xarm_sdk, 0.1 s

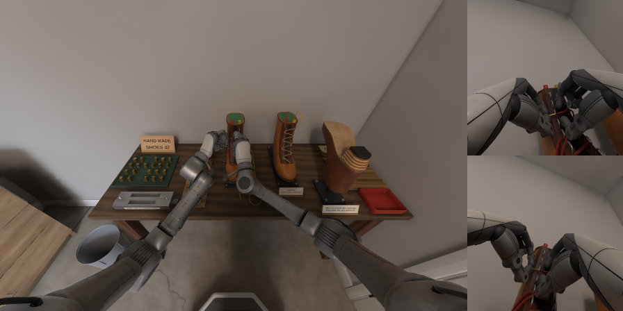R 740 -3 179, 95 24 -21, 24 -9 97, 8, tips 17 32 123, 18 66 124, 7 47 80, -11 44 71. L 749 28 178, 67 -68 -29, -41 -2 -91, 0, tips 18 -42 122, 20 -56 123, 7 -48 69, -11 -46 61. Base. Head 0 42. Camera 140 0 619, 74 0 -67, 0 -100 0
right.set_servo_cartesian([740.1, -2.8, 178.9, 102.1, -8.3, 102.2])
right.set_gripper_position(66)
right.move_thumb(16.7, 32.4, 122.6)
right.move_index(18.2, 66.5, 124.0)
right.move_middle(7.1, 46.9, 80.2)
right.move_ring(-10.9, 43.7, 71.1)
left.set_servo_cartesian([749.3, 28.1, 177.9, -107.6, -17.4, -130.1])
left.set_gripper_position(0)
left.move_thumb(18.3, -42.5, 122.1)
left.move_index(19.6, -56.3, 123.2)
left.move_middle(7.2, -47.9, 69.4)
left.move_ring(-10.9, -45.6, 61.0)
base.move(0.0, 0.0, 0.0)
head.move(0.0, 42.0)

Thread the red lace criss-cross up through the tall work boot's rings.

right.set_servo_cartesian([728.1, -0.7, 183.4, 103.3, -8.1, 102.5])
right.set_gripper_position(69)
right.move_thumb(16.7, 33.4, 122.6)
right.move_index(18.1, 66.3, 123.9)
right.move_middle(7.1, 47.1, 80.4)
right.move_ring(-10.9, 43.7, 71.2)
left.set_servo_cartesian([746.7, 42.8, 178.9, -110.7, -17.8, -126.7])
left.move_thumb(18.4, -47.6, 119.9)
left.move_index(20.2, -52.2, 121.2)
left.move_middle(7.1, -48.0, 69.4)
left.move_ring(-10.9, -45.6, 60.9)
base.move(0.1, 0.1, 0.0)
